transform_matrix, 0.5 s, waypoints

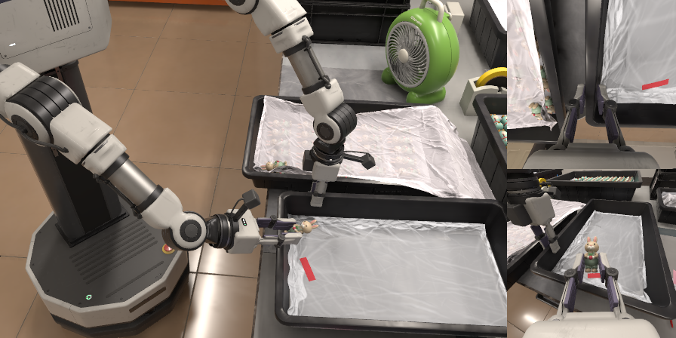R 729 184 139, 37 86 -35, 92 -39 0, 24. L 656 339 72, -5 -6 -100, 74 -67 0, 20. Camera 1131 -235 890, -55 45 -71, 63 77 0
right matrix: 0.137 0.920 0.367 0.729 0.317 -0.392 0.864 0.184 0.938 -0.002 -0.345 0.139; gripper: 0.024
left matrix: 0.672 0.739 -0.048 0.656 0.736 -0.674 -0.058 0.339 -0.076 0.004 -0.997 0.072; gripper: 0.020

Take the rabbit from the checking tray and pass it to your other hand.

right matrix: 0.138 0.920 0.367 0.729 0.317 -0.392 0.864 0.184 0.939 -0.003 -0.345 0.139; gripper: 0.014
left matrix: 0.664 0.747 -0.045 0.657 0.745 -0.665 -0.053 0.339 -0.070 0.002 -0.998 0.071; gripper: 0.009
